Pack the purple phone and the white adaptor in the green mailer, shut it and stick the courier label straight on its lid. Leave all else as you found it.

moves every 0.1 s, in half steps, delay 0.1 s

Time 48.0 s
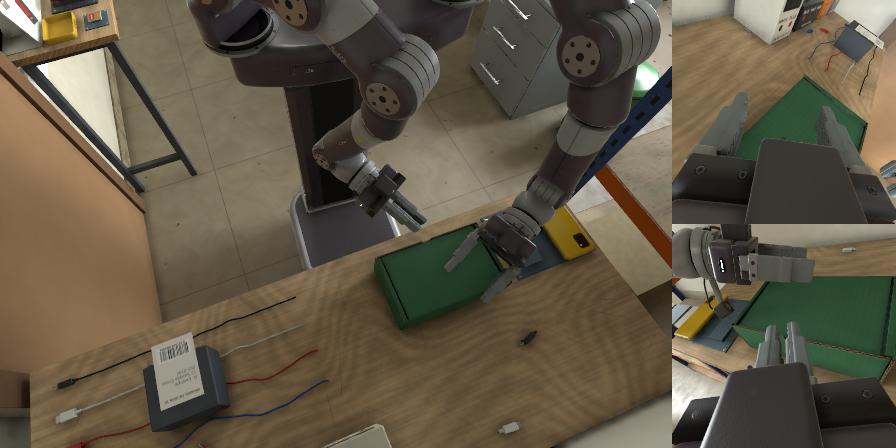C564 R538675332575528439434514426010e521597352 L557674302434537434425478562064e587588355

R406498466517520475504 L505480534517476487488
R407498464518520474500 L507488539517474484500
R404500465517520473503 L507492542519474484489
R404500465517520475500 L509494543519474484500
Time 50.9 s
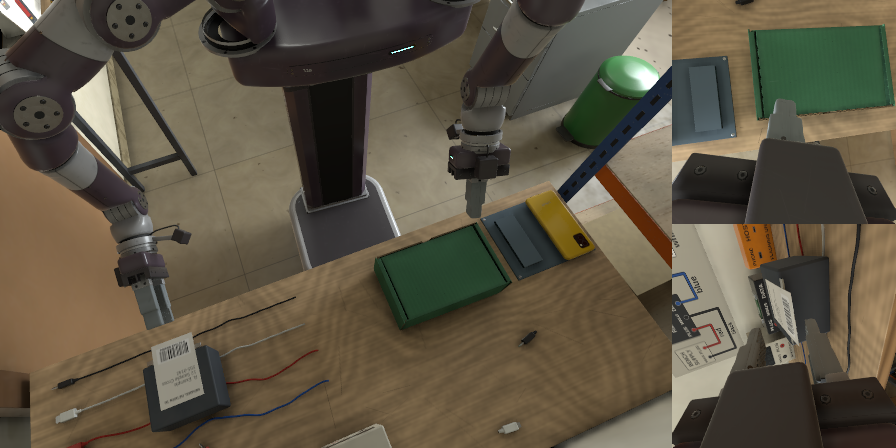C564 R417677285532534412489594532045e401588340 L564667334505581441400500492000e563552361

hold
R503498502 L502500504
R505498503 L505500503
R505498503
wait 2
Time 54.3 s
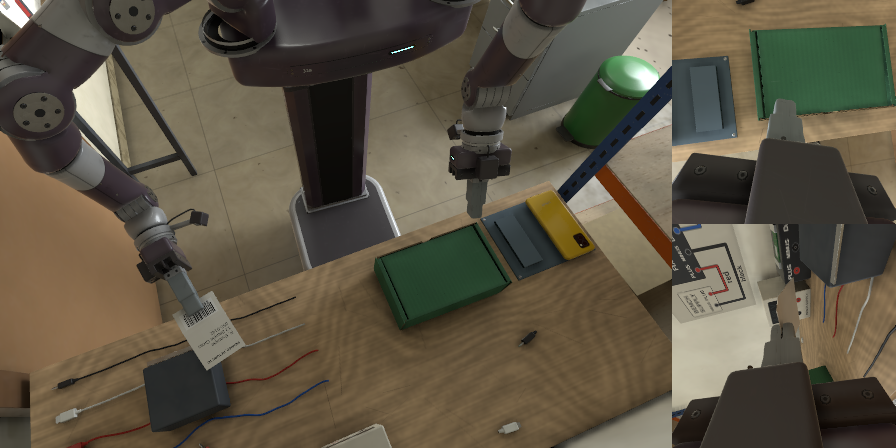C564 R440666288557522421487598517000e406584335 L564667334505581441400500492000e563552361

R601498519500462500500
R601498519500462500500
R599498518499462502500
R598498520499464502500
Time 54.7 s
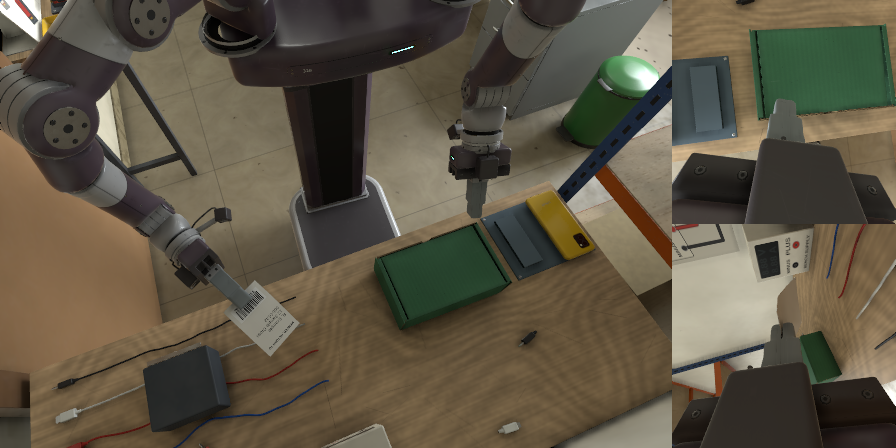C564 R462666292576522439483598514000e416584327 L564667334505581441400500492000e563552361

R598498520500464500500
R598498520500462500500
R597500522500462500500
R595500521500464500500
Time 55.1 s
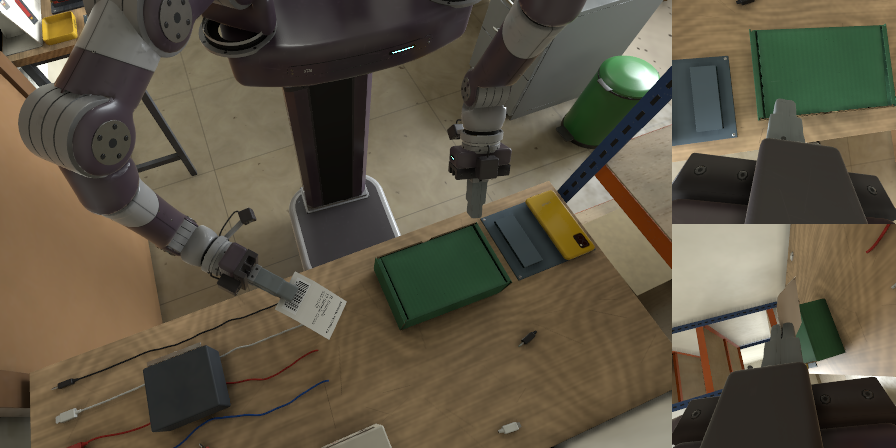C564 R482666295589523461479597508000e430583320 L564667334505581441400500492000e563552361

R595498521500464500500
R595498521499464502500
R594498522501464503500
R592498521502464501500
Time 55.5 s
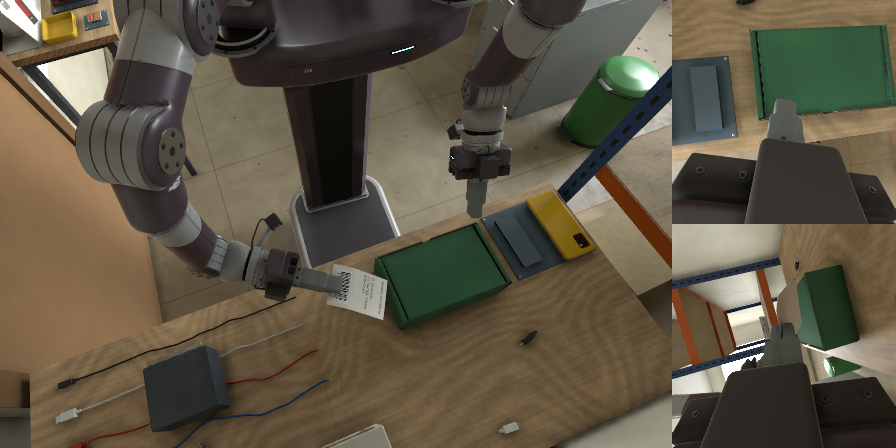C564 R503666299596523486477597502000e447584315 L564667334505581441400500492000e563552361

R591500520500464500500
R591500520500464500500
R591498520500464500500
R586498520499466502500
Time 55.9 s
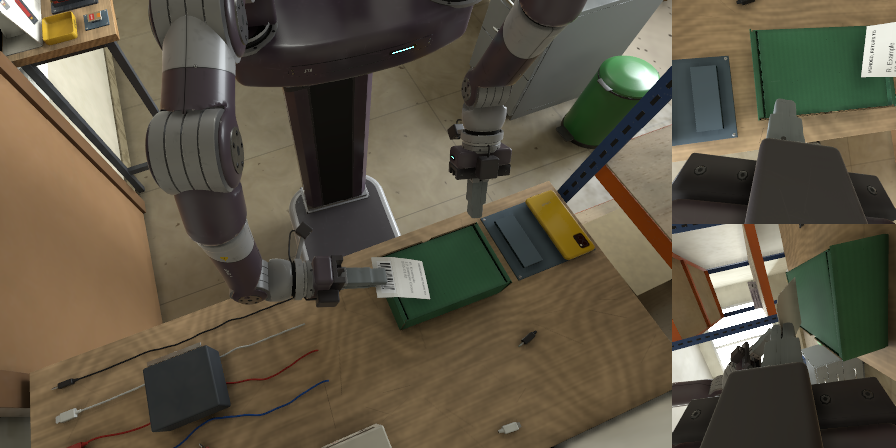C564 R522666304596524513477597497000e464585313 L564667335505581441400500492000e563552361

R573500519499472502500
R554498514500478500500
R528498508
hold
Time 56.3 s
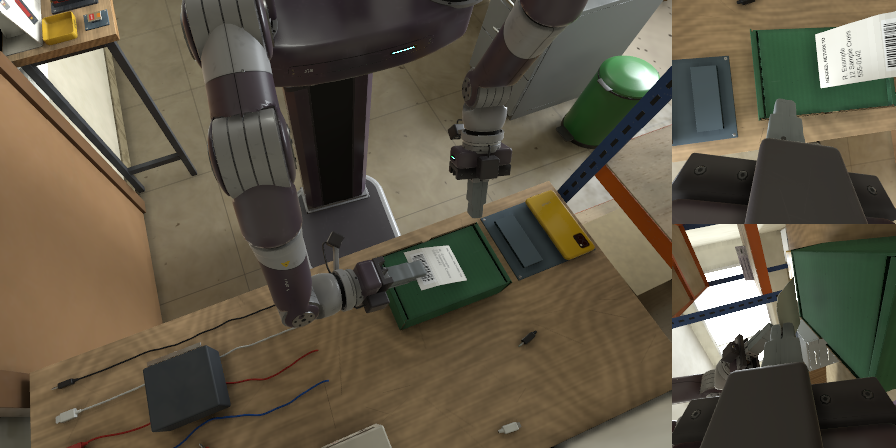C564 R538666307591524533477597492000e477589315 L565667335505581441400500492000e563552361

R499498502500500500500
hold
hold
R502498501
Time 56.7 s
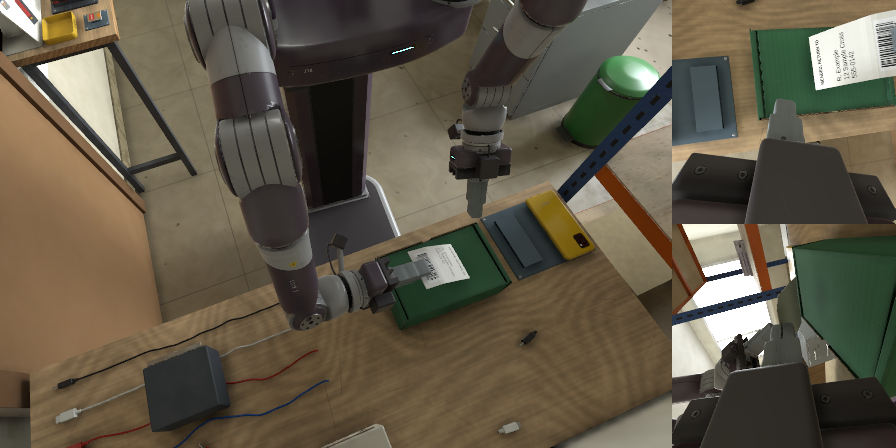C564 R539666307591524535477597492000e478589315 L564667335505581441400500492000e563552361

hold
R505508503499500502500 L498500487500494500500
R514526508496502507500 L496504460500484500500
R518540509495502511500 L493508435500474500500
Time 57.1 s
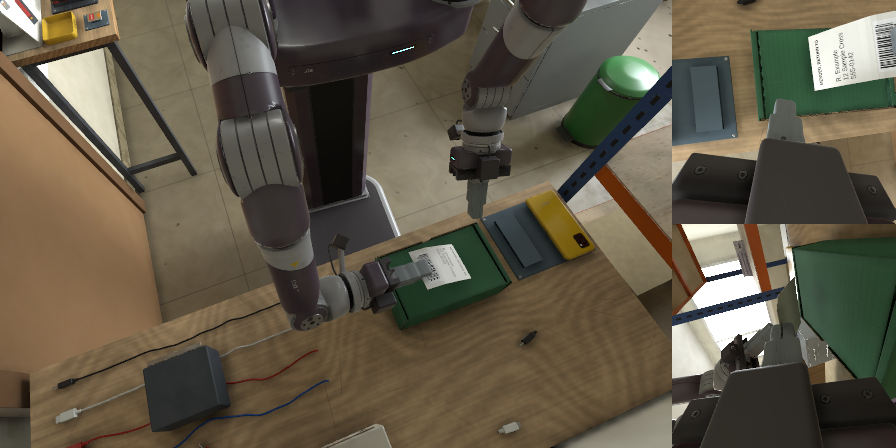C564 R539667307591525534477597491000e479590315 L565667333506581441401500490000e562552360

R516544508495502511500 L490510417500468500500
R513538506495502511500 L488520424500470500500
R506528506495502511500 L486536447500480500500
R502516504498500508500 L487542471500490500500
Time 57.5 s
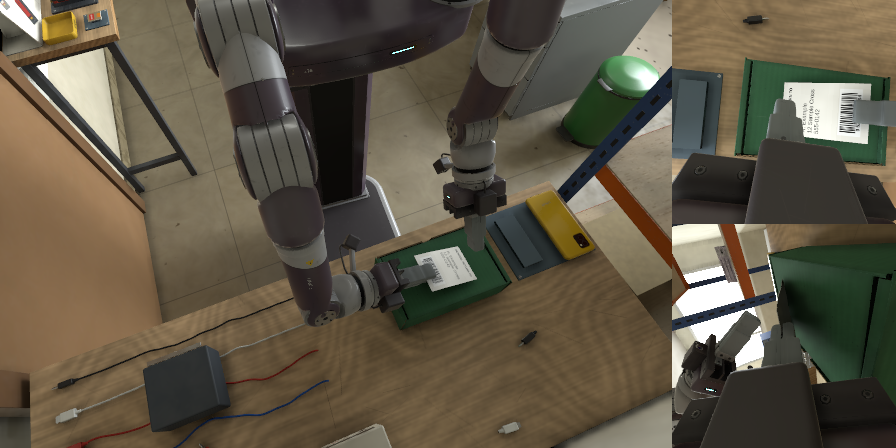C564 R543676309589533532469594489000e482593317 L563671317518581444405500469000e552555355

R501508503499500506500 L491538492
R501504503 L495526501
R501500503 L496516502
L497508501
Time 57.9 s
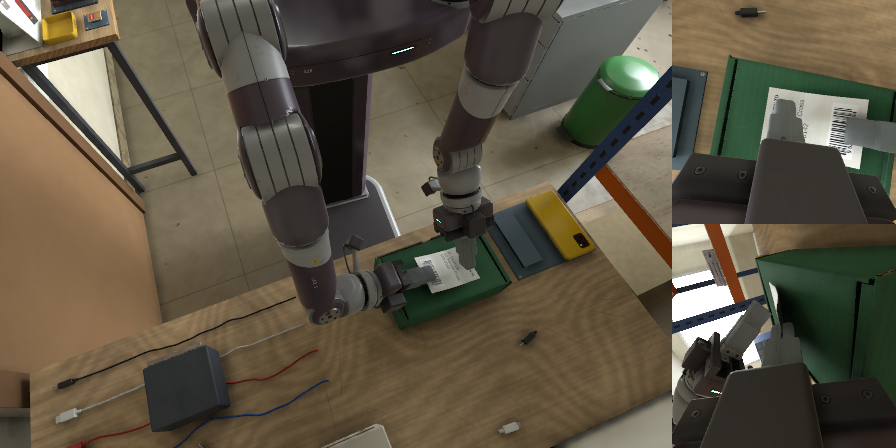C564 R543679309587537532465593488000e483594317 L561679313521581445406500465000e549563352

hold
L501500503
hold
hold
hold
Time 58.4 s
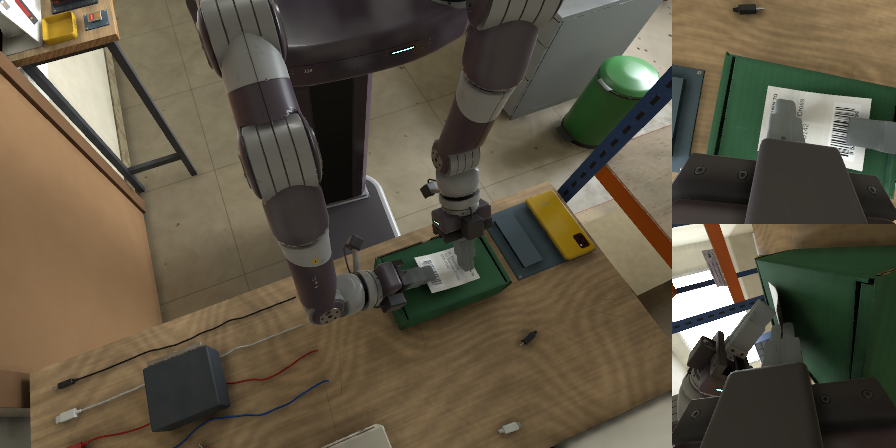C564 R543679309587538532465593488000e483594317 L561681313520581445406500465000e549565351

hold
R497500501
hold
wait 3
L499502502
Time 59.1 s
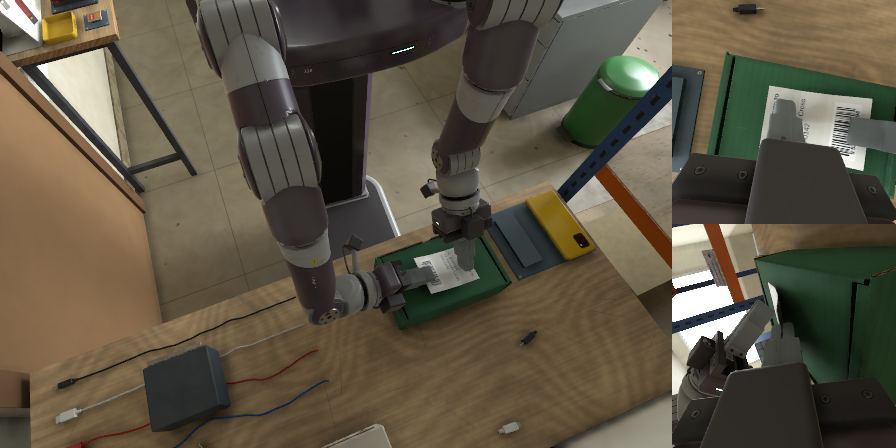C564 R543679309587537532465593488000e483594317 L561681313520581445406500465000e549565351

L499504502
L499504502
L501502503
L501502503
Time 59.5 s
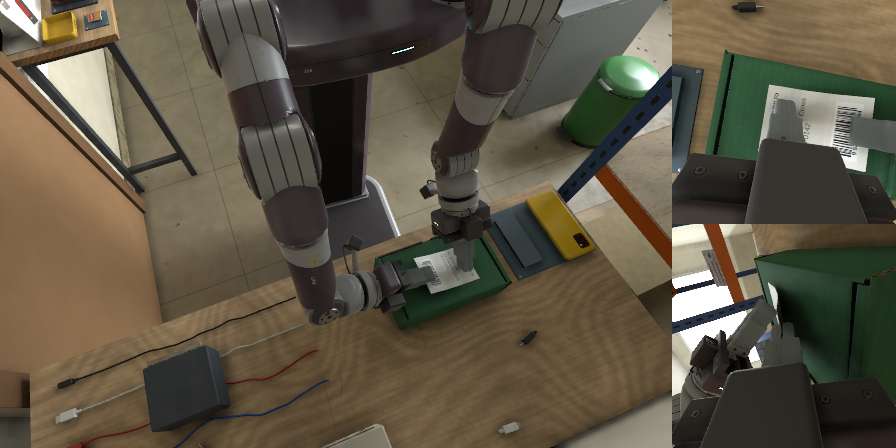C564 R543679309587537532465593488000e483594317 L561682313520581445406500465000e549566351

L499502502
hold
hold
hold
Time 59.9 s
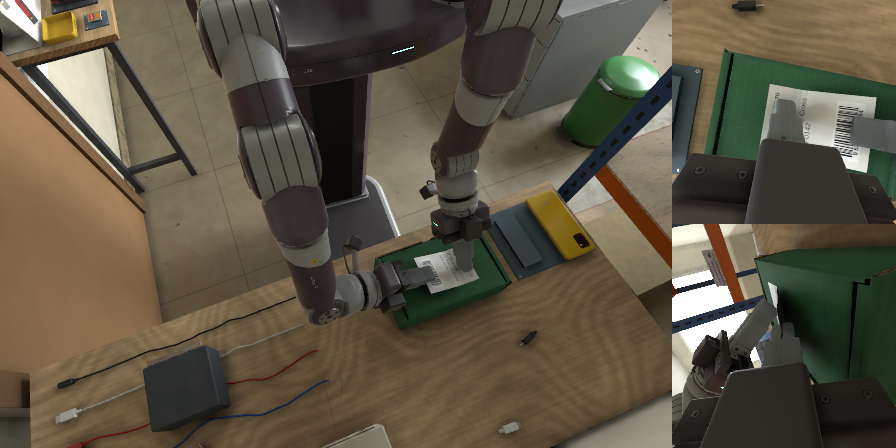C564 R543679309587537532465593487000e483594317 L561682313520581445406500465000e549566351

L502500501
L502502501
L501504503
hold
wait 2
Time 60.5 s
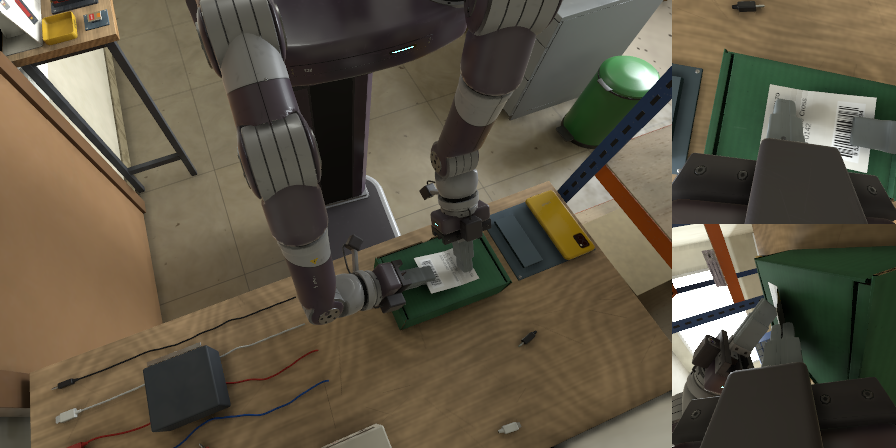C564 R543679309587537531465593487000e483594317 L561682313520581444406500465000e549566351

R501498503500500500513
hold
hold
hold
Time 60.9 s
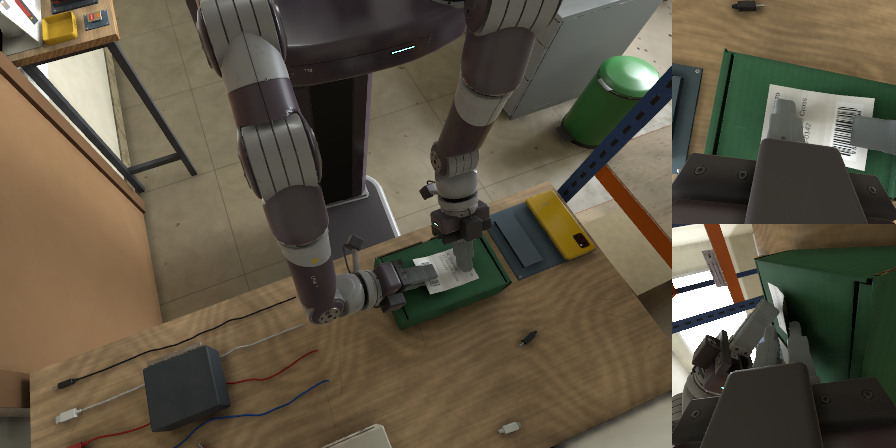C564 R543679309587537531465593487013e483594317 L561682313520581444406500465000e549566351

R489496498
R472492492499500502500
R460486489498500503507
R456480487499498506500
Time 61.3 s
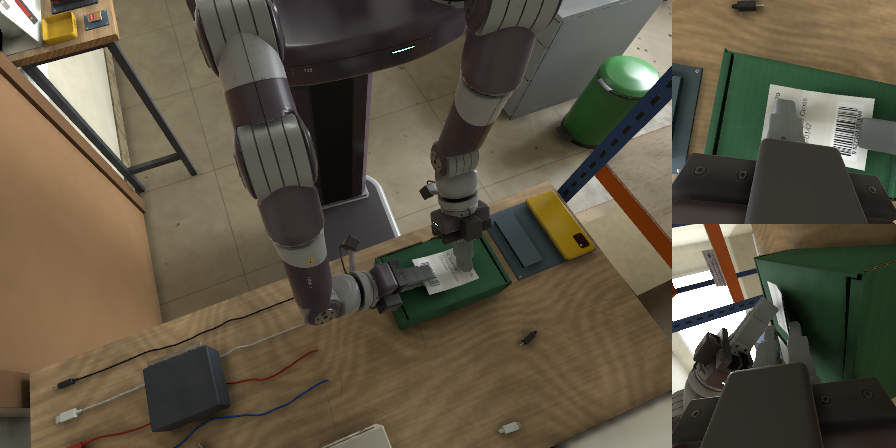C564 R541678308587538531464593487013e481593317 L561682313520581445406500465000e549566351

R456466487497498512522 L500500500
R454444486494500522500 L500492500
R458428488492500525519 L492486498
R466420491493498524500 L479484496
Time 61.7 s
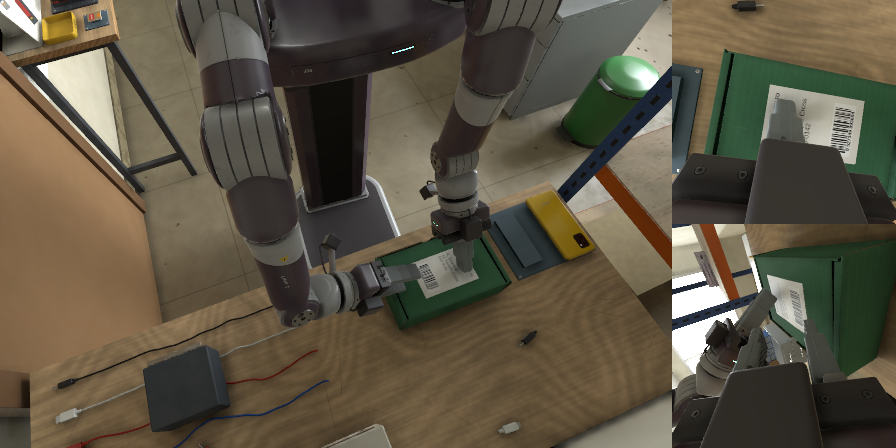C564 R531671305583547530456588484042e476580314 L561682313520581445406500465000e549566351

R474428496493498519509 L466488491
R482444498495498516500 L460496489
R488466500498498511500 L464504490
R496486500 L479508492
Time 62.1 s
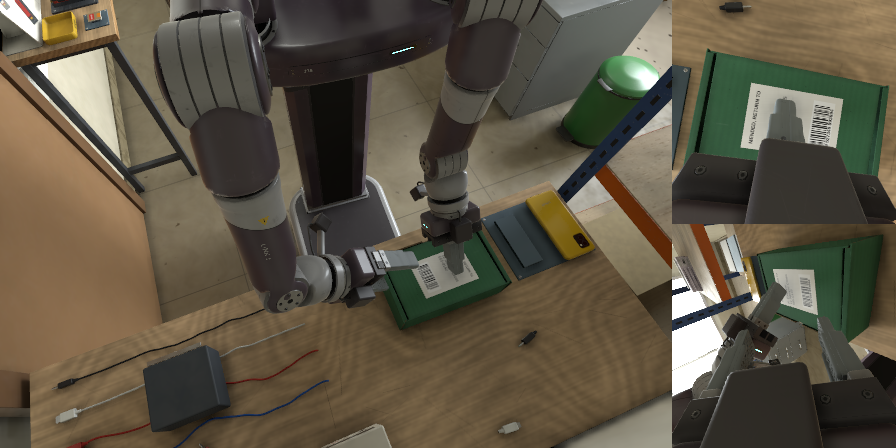C564 R525658303576559527444581480070e474559316 L556680311521581445406500465000e543564351

L492510498
L497508501
L499506502
L501504503
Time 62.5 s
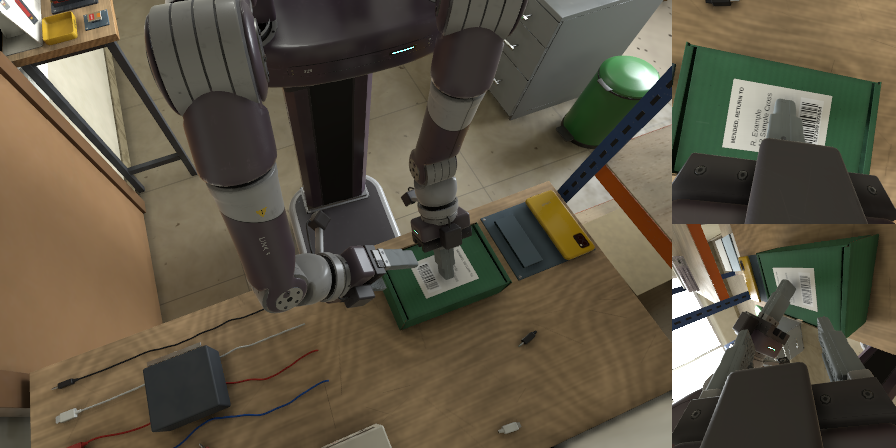C564 R524655302574562527442579479070e474557317 L551682309521581445406500465000e540566351

L501504503
hold
hold
hold
hold
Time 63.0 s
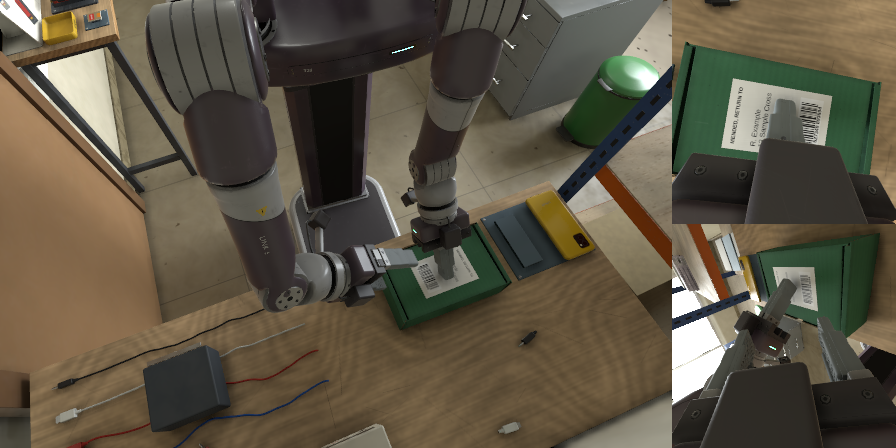C564 R524655302574562527442579479070e474557317 L551682309521581444406500465000e540567350

L501498503
L498490503
L487484499
L472486492
L462492489
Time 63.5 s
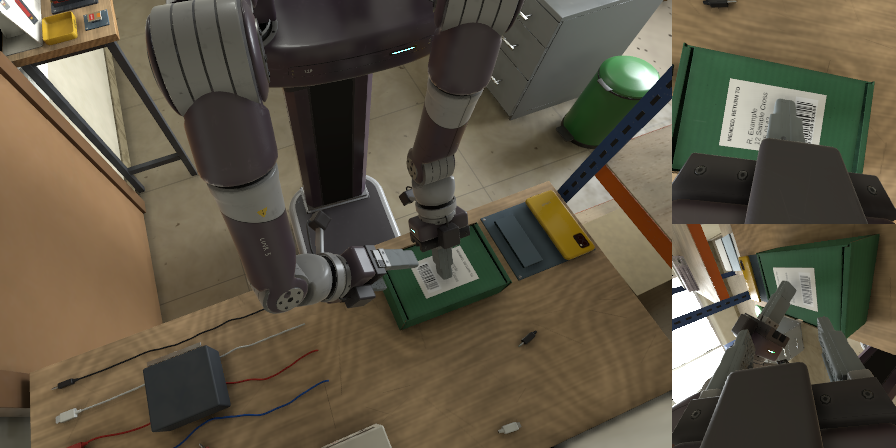C564 R524655302574562527442579479070e474557317 L549680309520581445406500465000e539565351

L460500489
L472506492
L486510496
L496510500
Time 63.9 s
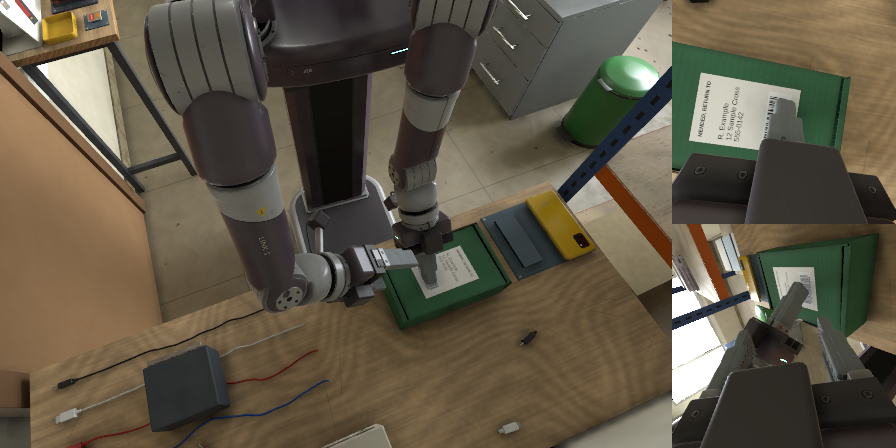C564 R524655302574562527442579479070e474557317 L542681306521581445406500465000e533566351

L499508502
L501504503
R501498503 L501506503
hold
